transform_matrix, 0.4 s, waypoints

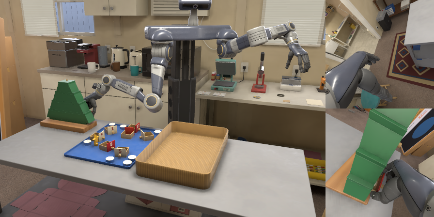R -12 -636 64, 20 -16 -97, -63 -78 -1, 31, tips 18 15 125, 15 78 125, 6 45 63, -10 43 56, -22 41 51. L 366 472 336, 0 0 -100, -100 0 0, 96, tips 15 12 123, 21 -106 124, 4 -106 125, -13 -107 122, -28 -104 102. Base. Camera 1631 -737 629, -90 31 -32, 32 95 0
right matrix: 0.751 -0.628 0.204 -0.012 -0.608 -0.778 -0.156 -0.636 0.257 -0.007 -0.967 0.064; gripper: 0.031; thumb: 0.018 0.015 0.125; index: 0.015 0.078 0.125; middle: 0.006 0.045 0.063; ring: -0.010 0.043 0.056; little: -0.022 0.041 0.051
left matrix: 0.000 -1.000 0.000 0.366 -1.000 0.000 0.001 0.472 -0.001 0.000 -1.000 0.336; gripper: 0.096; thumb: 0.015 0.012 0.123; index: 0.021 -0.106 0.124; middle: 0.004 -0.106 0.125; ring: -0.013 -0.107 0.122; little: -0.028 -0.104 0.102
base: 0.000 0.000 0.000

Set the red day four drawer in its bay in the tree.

right matrix: 0.751 -0.628 0.203 -0.012 -0.609 -0.778 -0.156 -0.636 0.257 -0.006 -0.967 0.065; gripper: 0.038; thumb: 0.019 0.011 0.125; index: 0.018 0.082 0.125; middle: 0.006 0.044 0.063; little: -0.021 0.041 0.051
left matrix: 0.000 -1.000 -0.001 0.366 -1.000 0.000 0.001 0.472 -0.001 0.001 -1.000 0.336
base: 0.000 0.000 -0.001
